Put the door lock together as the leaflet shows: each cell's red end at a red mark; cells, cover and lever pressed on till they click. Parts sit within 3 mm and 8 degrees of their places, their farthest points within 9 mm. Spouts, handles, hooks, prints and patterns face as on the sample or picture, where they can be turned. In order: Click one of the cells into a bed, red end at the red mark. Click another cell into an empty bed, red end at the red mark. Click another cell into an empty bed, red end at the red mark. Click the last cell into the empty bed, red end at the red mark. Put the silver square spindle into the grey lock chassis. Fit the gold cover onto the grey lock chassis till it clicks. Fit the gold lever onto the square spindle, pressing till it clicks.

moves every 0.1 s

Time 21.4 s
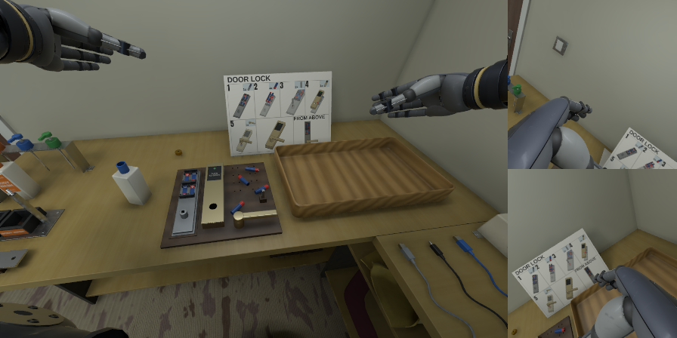C542 R563546349422552534549519585096t515488623i521606624m504606625r487607622l472604602e622573264 L441521345556541572579501439096t515512623i521394624m504394625r487393622l472396602e368537265

hold
Lm500502500
Li498500500m500519499r500511501l500502501
Li496500500m500544485r500542494l502524507
Li495500500m501556462r502564467l506554496
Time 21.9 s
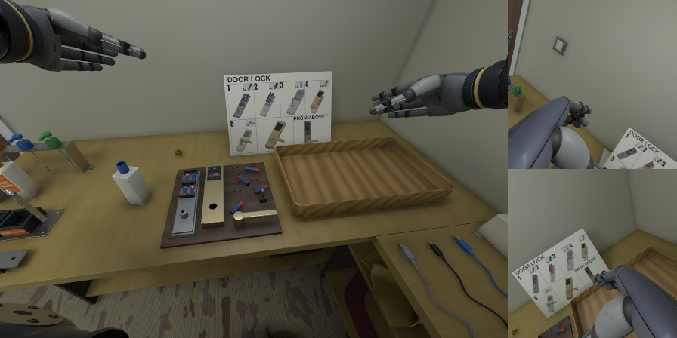C542 R563546349422552534549519585096t515488623i521606624m504606625r487607622l472604602e622573264 L441521345556541572579501439086t515512623i518395624m504426618r487421620l473410608e368537265

Lm502542456r503552448l507562468
Li498500500m502519468r502524454l504539454
Lr501504475l502512462
Lm501502493
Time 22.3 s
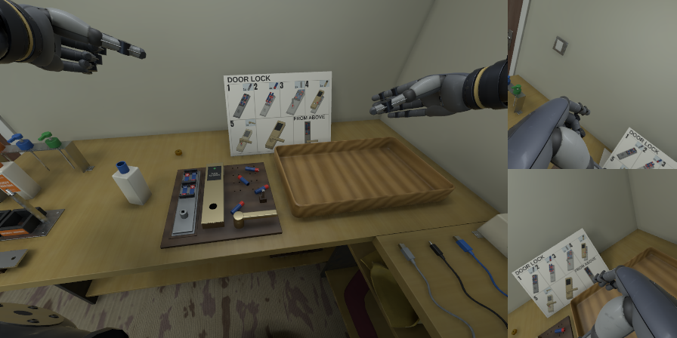C542 R563546349422552534549519585096t515488623i521606624m504606625r487607622l472604602e622573264 L441520345556541572579501439071t515512623i516395624m506456579r490460569l478461563e368537265

Lm500500495r500500498
R500498500 L500498500r500500498l500500498
R500494500e500494500 L500494500e500494500
R500488500e500488500 L500488500e500488500
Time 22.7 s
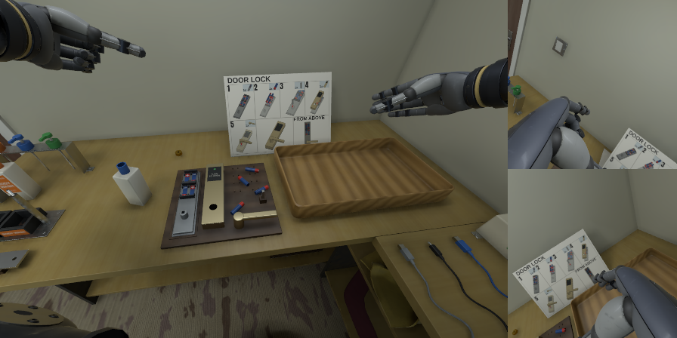C542 R563546349422552533549519585096t515488623i521606624m504606625r487607622l472604602e622574264 L441520345556541572579501439072t515512623i516395624m506456574r490460566l478461560e368538265

R500482499e500482500 L500482499e500483500
R500478499e500479501 L500478499e500478499
R500475500e499476501 L500475500e501475499
R500475500e500476501 L500475500e501476499
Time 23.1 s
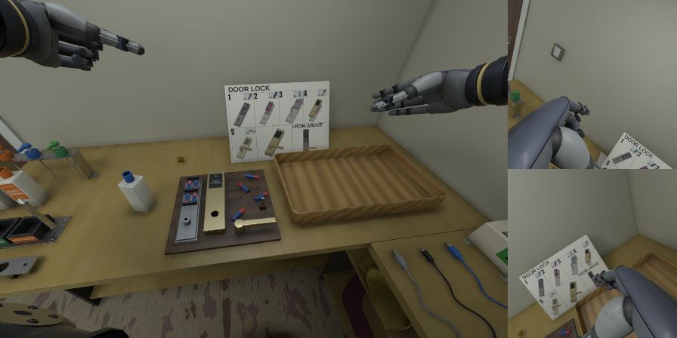C542 R563545349422552534549518585096t515488623i521606624m504606625r487607622l472604602e622574264 L441519345556541572579501439072t515512623i516395624m506456574r490460566l478461560e369537265

R500480500e500480500 L500479500e500480500
R500481500e500481500 L500481500e500481500
R500481500e500481500 L500482500e500481500
R500480500e500480500 L500480500e500480500
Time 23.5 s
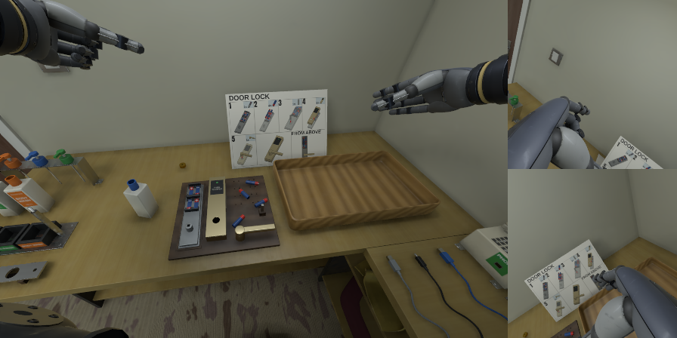C542 R563545349422553533549519585096t515488623i521606624m504606625r487607622l472604602e622573264 L441519345556541572579501439072t515512623i516395624m506456574r490460566l478461560e369537265

R500480500e500481500 L500480500e500480501
R500480500e500480500 L500480500e500480501
R500480500e500480499 L500480500e500480500
R500479500e500479499 L500479500e500479500
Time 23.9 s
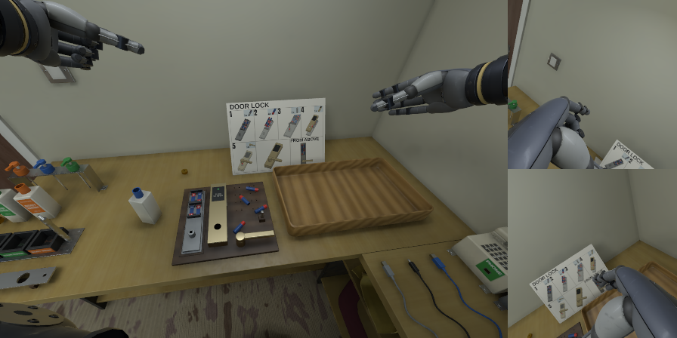C542 R563545349422552533549519585096t515488623i521606624m504606625r487607622l472604602e622574264 L441519345556541572579501439072t515512623i516395624m506456574r490460566l478461560e369537265

R500478499e500478500 L500478499e500478500
R500478499e500478500 L500478499e500478500
R501478500e500478500 L500478500e500478500
R501478500e500478500 L500478500e500479500
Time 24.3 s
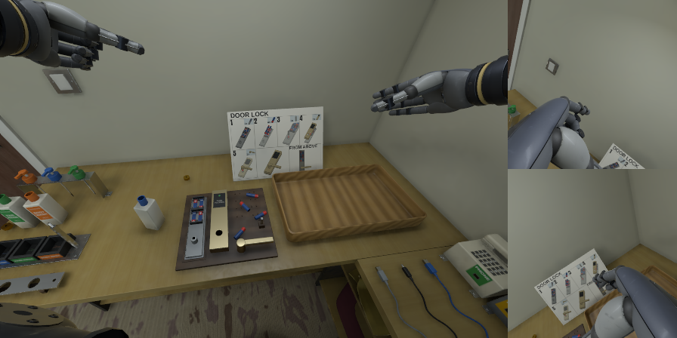C542 R563545349422553533549519585096t515488623i521606624m504606625r487607622l472604602e622574264 L441519345556541572579501439072t515512623i516395624m506456574r490460566l478461560e369537265

R500480500e500479500 L500480500e500480500
R500483500e501482499 L500483500e499483501
R500488500e501486498 L500488500e499488502
Re501494497
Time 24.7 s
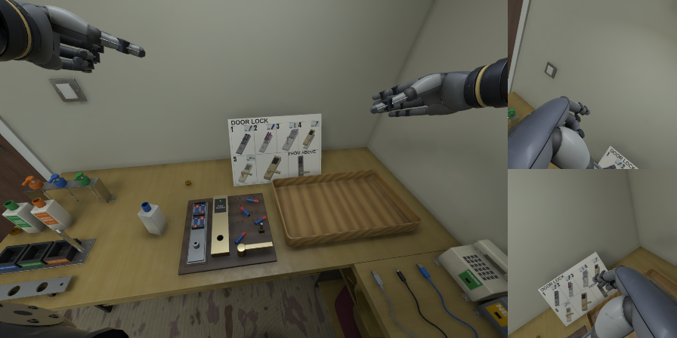C542 R563546349422552534549518585096t515488623i521606624m504606625r487607622l472604602e622574264 L441520345556541572579501439072t515512623i516395624m506456574r490460566l478461560e368537265

L500499500
hold
hold
hold
hold
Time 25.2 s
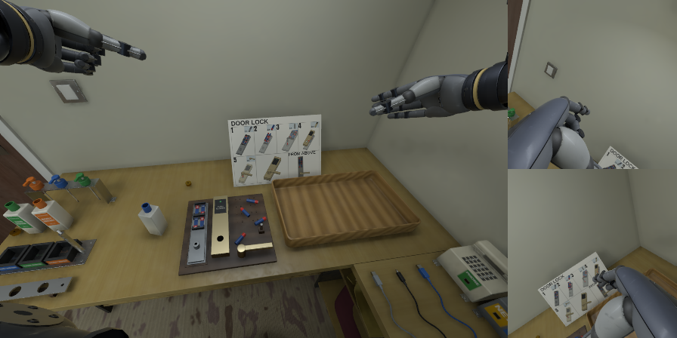C542 R563547349422552533549519585096t515488623i521606624m504606625r487607622l472604602e622574264 L441521345556541572579501439072t515512623i516395624m506456574r490460566l478461560e368538266

hold
R500499500 L498501502499499499500
L495504504498499498500
L491507506497498496500
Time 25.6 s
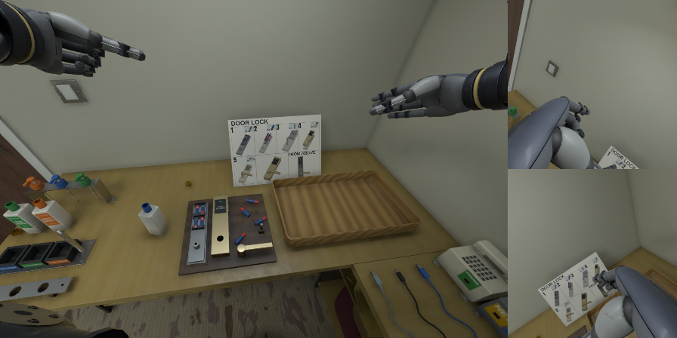C542 R563547349422552534549519585096t515488623i521606624m504606625r487607622l472604602e622574264 L439522346556541572580498439072t515512623i516395624m506456574r490460566l478461560e368539266

L488510508496497494500e498511501
L486514511495496493500e498512501
L485518513494496493500e499514503
L485522514493496492500e498520505
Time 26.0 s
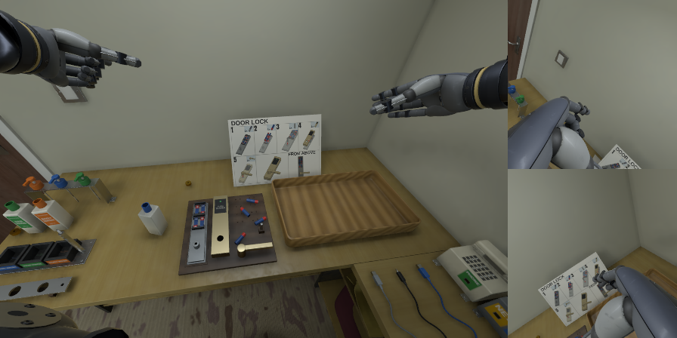C542 R563546349422552534549519585096t515488623i521606624m504606625r487607622l472604602e622574264 L433528351556541572582485445072t515512623i516395624m506456574r490460566l478461560e367544267

L485526516491496490500e499520506
L486530517490496490500e499522508
L489534518489496490500
L494539519488496489500e502525513
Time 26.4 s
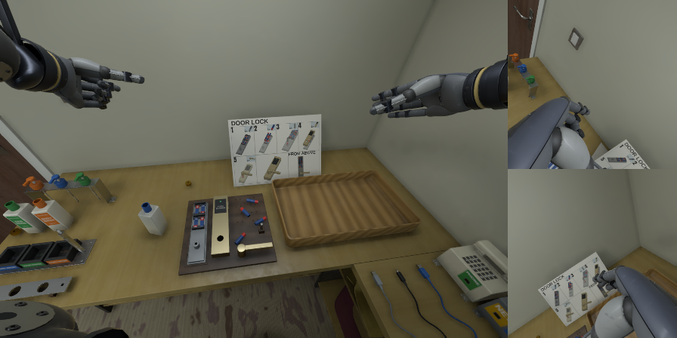C542 R563546349422552534549519585096t515488623i521606624m504606625r487607622l472604602e622574264 L428542358559542569581464453072t515512623i516395624m506456574r490460566l478461560e367554271

L499544520487497489500e505526516
L505547519486498490500e508527519
L512548518486499491500e510526520
L519549517485500493500e514525525
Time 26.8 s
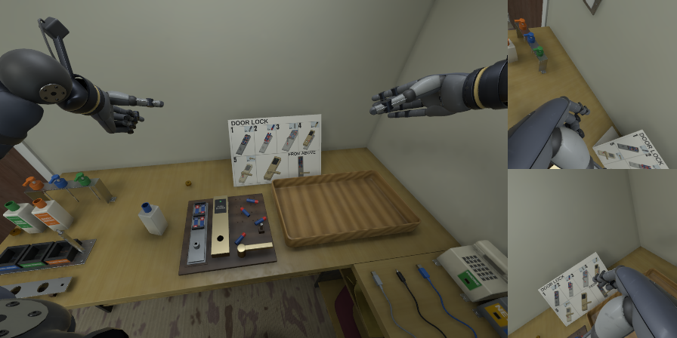C542 R563547349422552534549519585096t515488623i521606624m504606625r487607622l472604602e622574264 L431563366564547561575444464072t515512623i516395624m506456574r490460566l478461560e370566278

L526550516485501494500e517524527
L533550514485502495500e520521529
L540549511485503497500e522518530
L545547508486505500500e526516532
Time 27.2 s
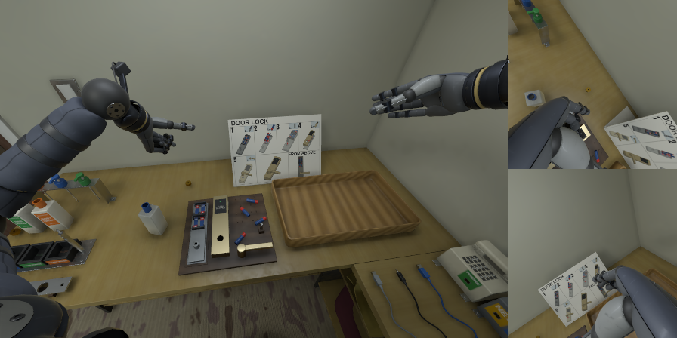C542 R563546349422553534549518585096t515488623i521606624m504606625r487607622l472604602e622573264 L447584372569554547570433475072t515512623i516395624m506456574r490460566l478461560e378575291

L547544504487506502500e528511532
L549541501487506504500e530506532
L549538499489506506500e532502532
L547534497491507509500e532498530
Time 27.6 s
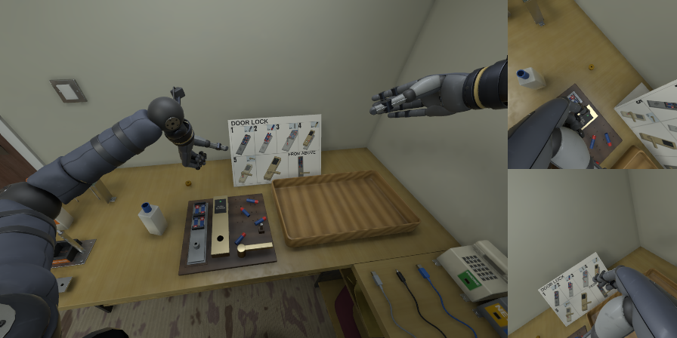C542 R563546349422553534549519585096t515488623i521606624m504606625r487607622l472604602e622573264 L467602372569566530572434481072t515512623i516395624m506456574r490460566l478461560e391578305

L543531494492507511500e532494528
L539527493494506512500e534490527
L534525494496506513500e534490524
L529521495497506514500e534486522
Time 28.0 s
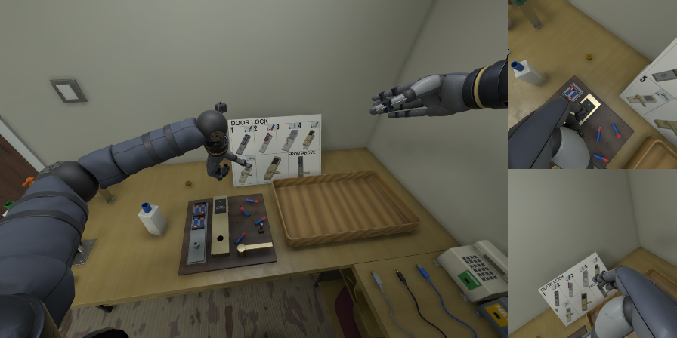C542 R563546349422552534549519585096t515488623i521606624m504606625r487607622l472604602e622574264 L483614369557580518582446478072t515512623i516395624m506456574r490460566l478461560e405575316

L524517496499505514500e531482519
L519514498501504515500e529482516
L514511500502504515500e530484514
L509507501503503514500e526483511
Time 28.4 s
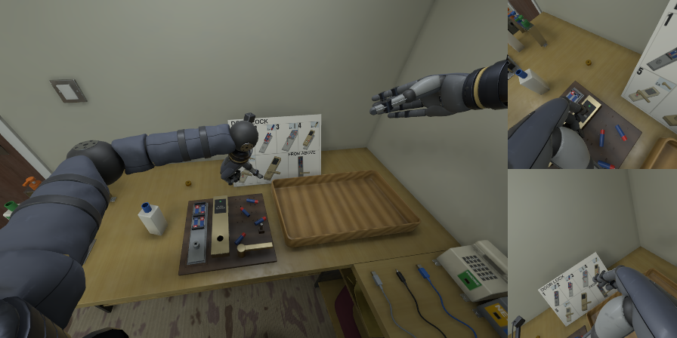C542 R563547349422552534549519585096t515488623i521606624m504606625r487607622l472604602e622574264 L490620369540590516590466473072t515512623i516395624m506456574r490460566l478461560e419568324

L506505503504502513500e524482509
L504503504504502512500e521481507
L502500505504501511500e521483506
L500499505505501510500e517486504
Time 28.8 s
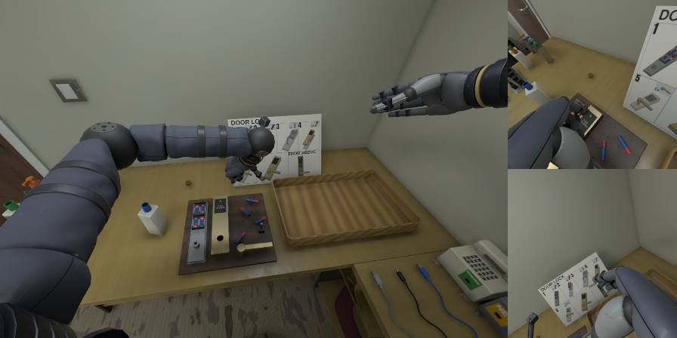C542 R563546349422552534549518585096t515488623i521606624m504606625r487607622l472604602e622573264 L490621371524595521594484469072t515512623i516395624m506456574r490460566l478461560e428559327

L499498505504501509500e514490503
L499498504503500507500e512492502
L499498503503500505500e508493501
L499498503502500503500
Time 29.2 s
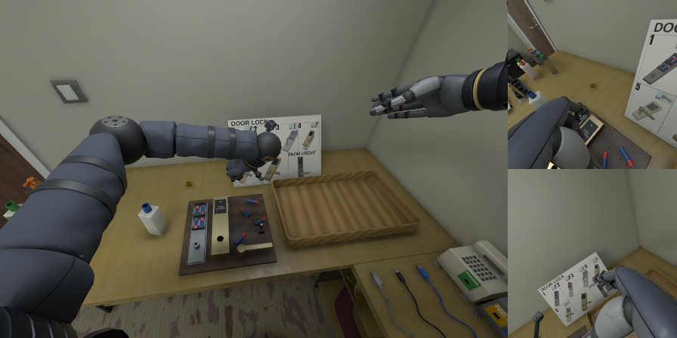C542 R563547349422552534549519585096t515488623i521606624m504606625r487607622l472604602e622574264 L490621373515596526595494468072t515512623i516395624m506456574r490460566l478461560e433556328

hold
L499500500500500501500
hold
hold
hold
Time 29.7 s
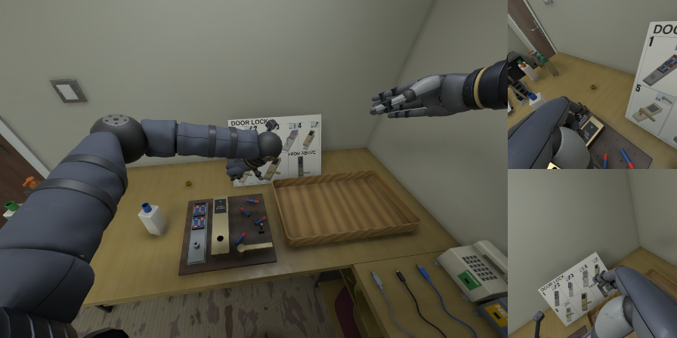C542 R563547349422552534549519585096t515488623i521606624m504606625r487607622l472604602e622574264 L489621373513596526595495468072t515512623i516395624m506456574r490460566l478461560e434556328

L504511502498499501500t500493501i499507501
L507524504495498502500t500488501i499511501
L510537506491497504500t500488501i500512501
L512545507489496505500t500487500i500513500e536525500
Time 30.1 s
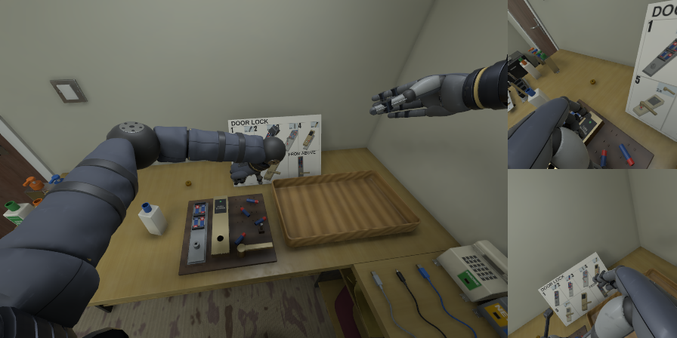C542 R563546349422553534549518585096t515488623i521606624m504606625r487607622l472604602e622574264 L492630374510598519596496471056t515502624i515405625m506456574r490460566l478461560e441562329

L511549507488496506500t500494500i500503500e540526497
L508546505489496506500t500486500i500514500m500500499r500499499l501500499e540527494
L504535503491496504500t500496500i500504500m500501500r500499500l501500500
L502523502494497502500t500487500i501514500m500500499r500500499l500500499
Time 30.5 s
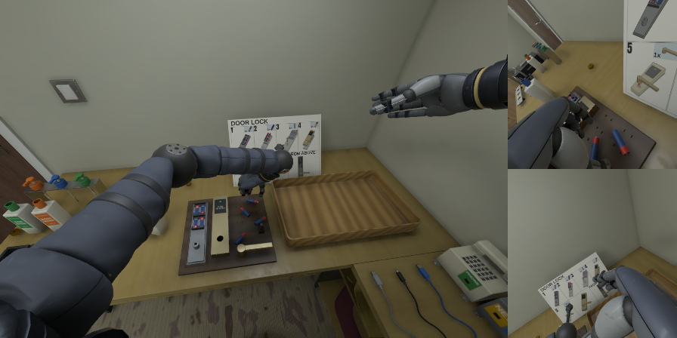C542 R563547349422552534549519585096t515488623i521606624m504606625r487607622l472604602e622574264 L495649376501600503597499477037t515489624i515418625m506456574r490460565l479461559e457573327

L500511501t500501500i500498500m500500501r500500501l500500501
Ll500501500
L499499500l501500500
Li500498500
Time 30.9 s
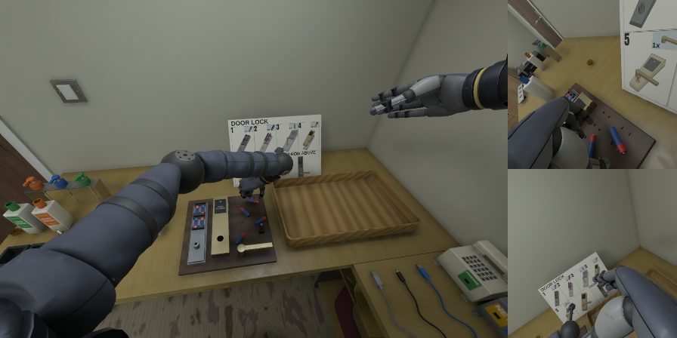C542 R563547349422552534549519585096t515488623i521606624m504606625r487607622l472604602e622574264 L495652376501600500598499478038t515490624i515417625m506457575r490460566l479461560e459575326

hold
hold
L501509505500500501500
L501518510
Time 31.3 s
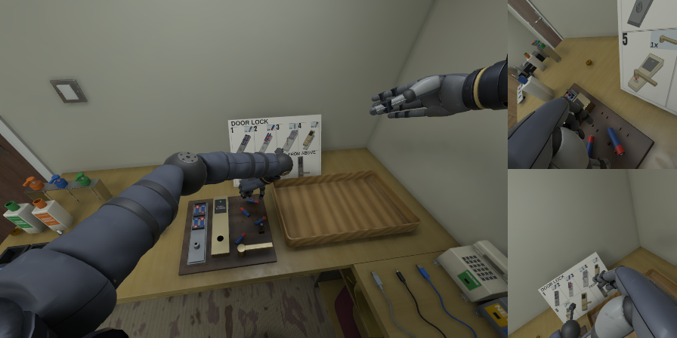C542 R563547349422552534549518585096t515488623i521606624m504606625r487607622l472604602e622574264 L495654378500600500598500478039t515490624i515416625m506456575r490460566l479461560e461576326

R500500500 L502524510499500501500
L502524509
L501519504
L500513501t500496500i500504500
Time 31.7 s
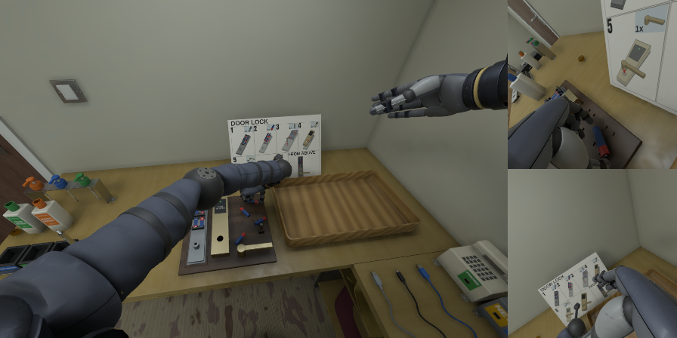C542 R563547349422552534549519585096t515488623i521606624m504606625r487607622l472604602e622574264 L495663380499600499598500478039t515490624i515416625m506456575r490460566l479461560e469583321

L500507500t500495500i500505500
L500504500t500495500i500505500
Lt500496500i500505500
L500500500t500497500i500505500
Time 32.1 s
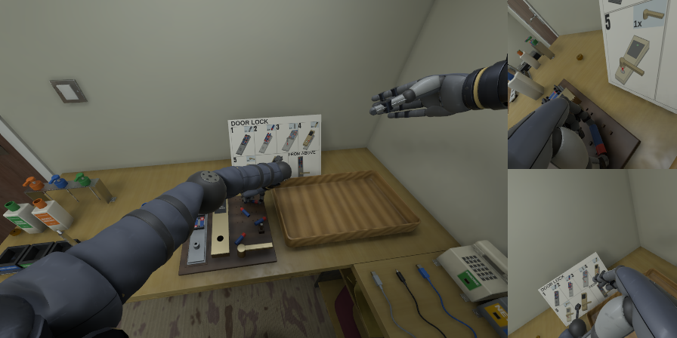C542 R563547349422552534549519585096t515488623i521606624m504606625r487607622l472604602e622574264 L496665381499600499598500478031t515485624i515422625m506456575r490460566l479461560e471585320

Lt500501500i500505500
Lt500498500i500503500m500500499r500500499
Lt501493499i501507499m500500497r500500497l500500498
Lt501488499i501508499l500500497
L500498500m500500497r500500497
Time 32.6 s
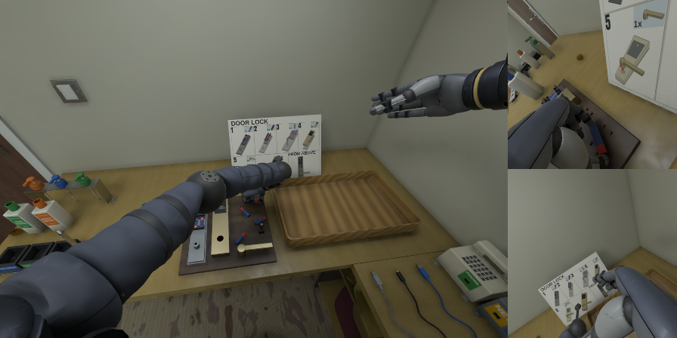C542 R563547349422552533549519585096t515488623i521606624m504606625r487607622l472604602e622574264 L496665380499600500598500478029t515485624i515424625m506456572r490460564l479461557e471585320

L499489500500501500500t500488498i500510498m500500497r500500497l501500497
L495480500500503501500i501511498m500500497r500500497
L486478498500509501500m500500497r500500497l501499498e463477516
L476481495500516500500t500489499m500500497r500500497l500500498
